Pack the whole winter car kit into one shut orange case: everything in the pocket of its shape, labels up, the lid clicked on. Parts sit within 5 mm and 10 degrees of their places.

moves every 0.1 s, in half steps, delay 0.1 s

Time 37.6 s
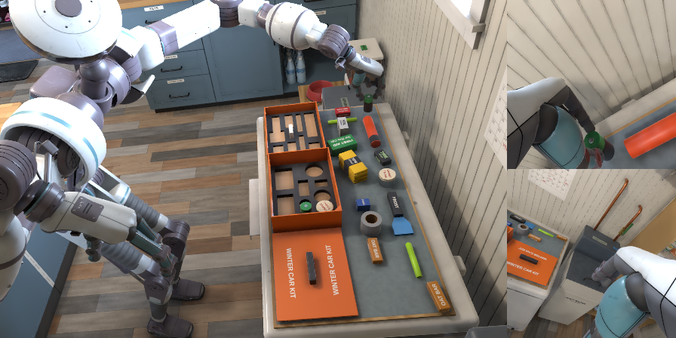C544 R427650356500600499598500480119t521486652i530630654m506630655e331680330 L577725565504600499400504497014t521467653i523419654m509446585e458661637

L451450427498500504500m500500496
L445462416498500506500
L444470411496500505500t502489498m500500497e515486485
L443478408496500505500e519486480
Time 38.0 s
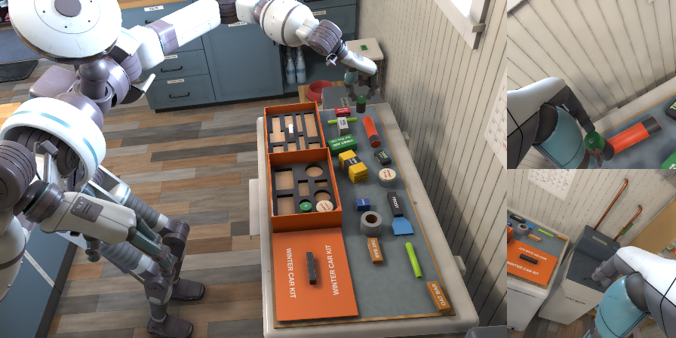C544 R427650356500600499598500480119t521486652i530630654m506630655e331679330 L566717548502600497400502497014t521467653i523419654m509446581e460658635

L442484408m500499498e524490475
L440490407498500506500e528496471
L440492407496500505500e529496467
L440492407496500505500e530496465
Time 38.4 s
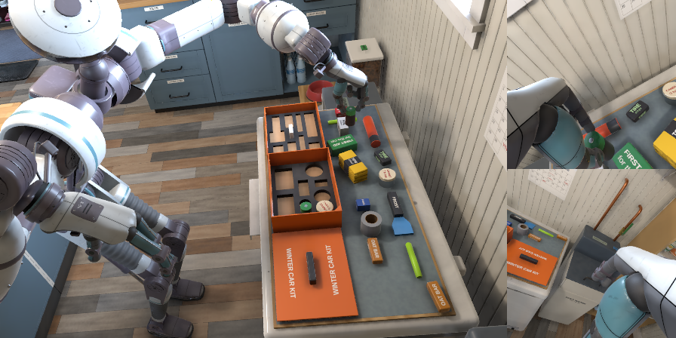C544 R427651356500600499598500480119t521486652i530630654m506630655e331680330 L553714528500600495400500497015t521467653i523419654m509445579e465657629

L440492407e532496461
L440494407498500506500e538498453
L442494408496500505500e536496450
L440498407496500505500e536498450
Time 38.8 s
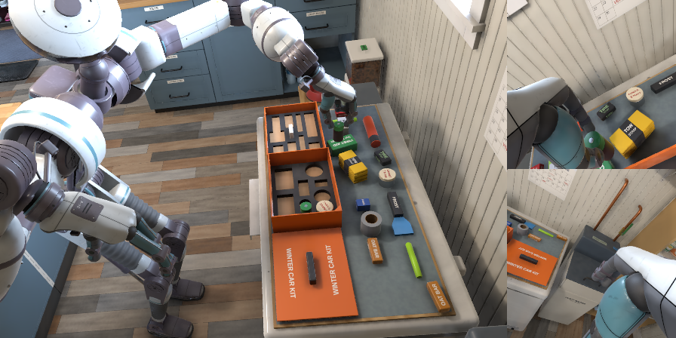C544 R427651356500600499598500480119t521486652i530630654m506630655e331680330 L540713508497600492400497497015t521467653i523419654m509445579e472656620

L442492408497500503500e537496444
L439500409498502506500e538502436
L441498405496502505500e537500433
L440508407496500505500e537504429
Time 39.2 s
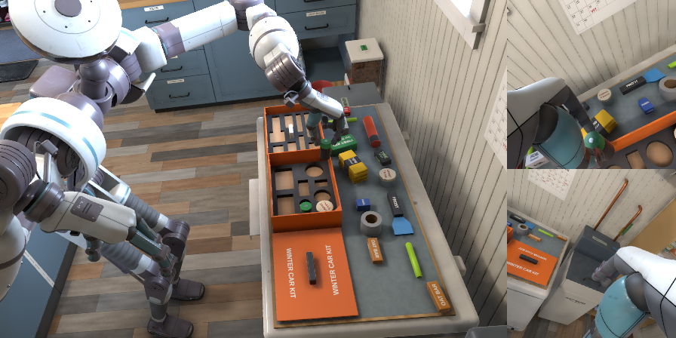C544 R427650356500600499598500480119t521486652i530630654m506630655e331679330 L527712488494599490400494497015t521467653i523419654m509445579e480656607

L441514409e536508426
L444520413497500503500e532512425
L450534424e526520433
L462544442497500503500e518526447
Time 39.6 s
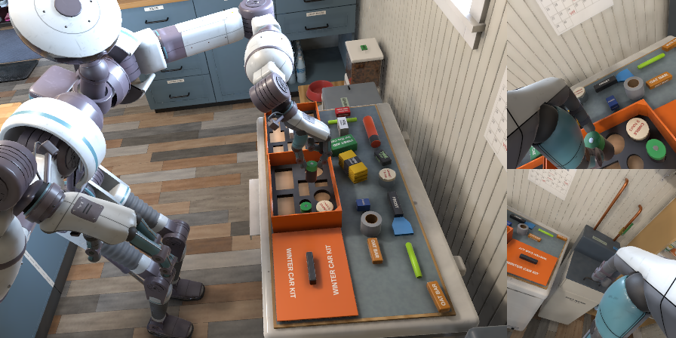C544 R427650356500600499598500480119t521486652i530630654m506630655e331679330 L515717469492599488400492497015t521467653i523419654m509445579e487659591

L476548464e511528463
L489546485e504526485
L497534497e501520494
L500514500e499508502
